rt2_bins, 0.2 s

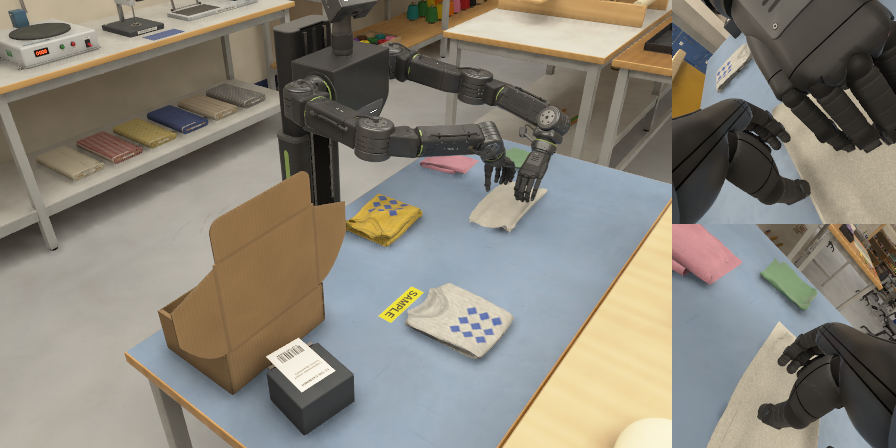R 558 40 57, 0 -1 -100, 1 100 -1, 44, tips 13 11 104, 18 68 105, 3 68 105, -10 68 103, -23 69 92. L 649 43 57, -1 0 -100, -1 100 0, 44, tips 13 -11 105, 17 -67 105, 3 -67 105, -10 -68 102, -23 -70 92. Base. Camera 1176 -1332 882, -56 63 -55, 76 64 -4

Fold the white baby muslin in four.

0 128 128 113 128 128 129 114 128 128 128 128 128 128 128 128 128 128 128 128 128 128 128 129 128 112 127 128 127 117 128 128 128 128 128 128 128 128 128 128 128 128 128 128 128 128 128 128
